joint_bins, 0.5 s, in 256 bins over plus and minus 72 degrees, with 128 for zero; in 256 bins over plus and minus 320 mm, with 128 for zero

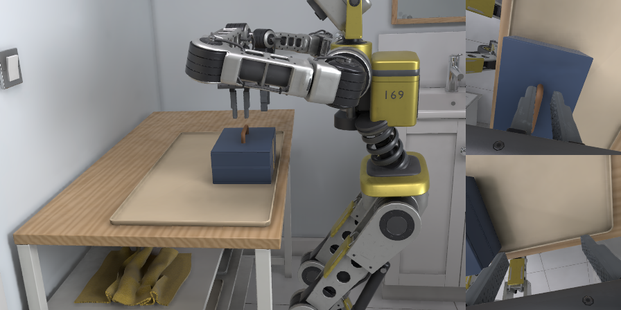R joints 83 73 -71 131 -83 100 -128, 320 -270 146, 0 0 -100, 11 -99 0, 92. L joints 104 24 -86 115 -74 93 9, 327 36 189, 0 0 -100, 99 11 0, 20. Torso joints 352. Base. Camera -18 1411 534, 25 -92 -31, -97 -25 -5

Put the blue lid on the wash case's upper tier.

128 128 128 128 128 128 128 214 127 140 129 136 128 129 124 46 128 128 128 128
